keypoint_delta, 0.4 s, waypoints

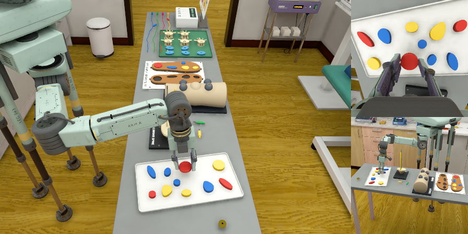R 52 738 564, 13 99 -7, -99 13 -5, 43. Base. Camera 798, 2 68 73, 100 -3 0

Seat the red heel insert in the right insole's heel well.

R423450510546469465562491455 B500500500
